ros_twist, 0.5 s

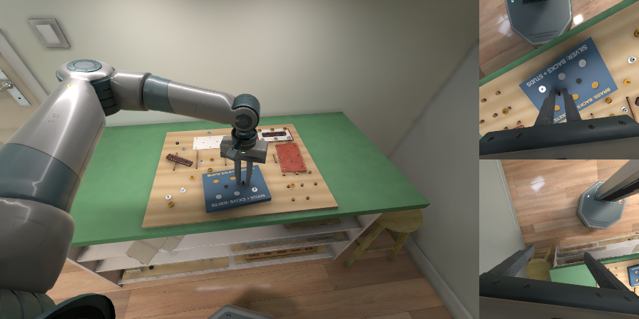R 347 -493 318, 0 0 -100, 0 100 0, 128. L 530 91 45, 0 0 -100, -1 100 0, 20. Base. Head 12 44. Camera 134 16 542, 70 16 -70, 22 -98 0

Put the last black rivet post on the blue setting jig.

right_twist: {linear: {x: 0.000, y: 0.000, z: 0.000}, angular: {x: 0.00, y: 0.00, z: 0.00}}
right_gripper: {position: 0.128}
left_twist: {linear: {x: 0.097, y: -0.030, z: 0.033}, angular: {x: 0.00, y: 0.00, z: 0.00}}
left_gripper: {position: 0.020}
cmd_vel: {linear: {x: 0.000, y: 0.000}, angular: {z: 0.000}}
head: {pan: 0.00, tilt: 0.00}
